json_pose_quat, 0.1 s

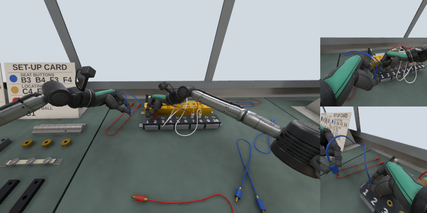R 637 32 77, -19 55 -82, 91 40 6, 3, tips 17 33 125, 16 57 126, 7 45 64, -10 43 57, -21 41 52. L 574 111 151, 0 -69 -72, -100 0 0, 4, tips 16 -32 124, 16 -57 126, 7 -44 64, -10 -42 57, -21 -41 52. Base. Camera 190 -4 431, 82 -4 -58, -4 -100 1
{"right": {"position": [0.637, 0.032, 0.077], "rotation": [0.237, -0.513, -0.803, -0.188], "gripper": 0.003, "thumb": [0.017, 0.033, 0.125], "index": [0.016, 0.057, 0.126], "middle": [0.007, 0.045, 0.064], "ring": [-0.010, 0.043, 0.057], "little": [-0.021, 0.041, 0.052]}, "left": {"position": [0.574, 0.111, 0.151], "rotation": [0.266, 0.655, -0.656, 0.263], "gripper": 0.004, "thumb": [0.016, -0.032, 0.124], "index": [0.016, -0.057, 0.126], "middle": [0.007, -0.044, 0.064], "ring": [-0.010, -0.042, 0.057], "little": [-0.021, -0.041, 0.052]}, "base": [0.000, 0.000, 0.000]}

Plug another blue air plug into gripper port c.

{"right": {"position": [0.636, 0.032, 0.073], "rotation": [0.237, -0.513, -0.803, -0.187], "gripper": 0.000, "thumb": [0.017, 0.049, 0.120], "index": [0.018, 0.040, 0.120], "middle": [0.007, 0.044, 0.065], "ring": [-0.010, 0.042, 0.058]}, "left": {"gripper": 0.000, "thumb": [0.016, -0.040, 0.122], "index": [0.017, -0.049, 0.123], "middle": [0.006, -0.045, 0.063], "ring": [-0.010, -0.043, 0.056], "little": [-0.021, -0.042, 0.051]}}
